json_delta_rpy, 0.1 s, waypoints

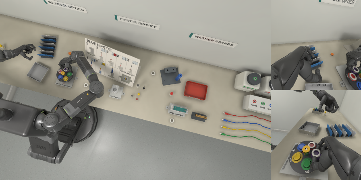R 416 -54 58, -53 11 -84, 19 98 1, 17, tips 17 24 107, 17 67 108, 7 45 66, -10 42 58, -21 40 53. L 462 172 143, 2 -67 -75, -100 -6 2, 28, tips 16 -17 107, 16 -77 108, 6 -43 74, -10 -40 66, -21 -39 60. Base. Camera 163 -692 1357, 18 4 -98, 25 -97 0

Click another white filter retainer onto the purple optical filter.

{"right": {"position": {"x": 0.5, "y": 0.5, "z": -5.4}, "rotation": {"roll": 0.2, "pitch": -0.3, "yaw": -0.9}, "grip": 0.14, "thumb": {"thumb_x": 0.0, "thumb_y": 2.2, "thumb_z": -1.8}, "index": {"index_x": 1.1, "index_y": -3.2, "index_z": -1.3}, "middle": {"middle_x": 0.0, "middle_y": 0.0, "middle_z": 0.1}, "ring": {"ring_x": -0.1, "ring_y": 0.0, "ring_z": 0.0}, "little": {"little_x": 0.3, "little_y": 0.0, "little_z": 0.1}}, "left": {"position": {"x": 0.1, "y": 0.6, "z": -0.4}, "rotation": {"roll": 0.2, "pitch": -0.1, "yaw": -0.1}, "grip": 0.30, "thumb": {"thumb_x": 0.0, "thumb_y": 0.0, "thumb_z": -0.1}, "index": {"index_x": -0.2, "index_y": 0.2, "index_z": -0.1}, "middle": {"middle_x": -0.1, "middle_y": -0.9, "middle_z": 0.3}, "ring": {"ring_x": 0.0, "ring_y": 0.9, "ring_z": -0.4}, "little": {"little_x": 0.2, "little_y": -0.1, "little_z": 0.0}}, "base": {"forward": 0.5, "left": 0.6, "turn_left": 0.0}}
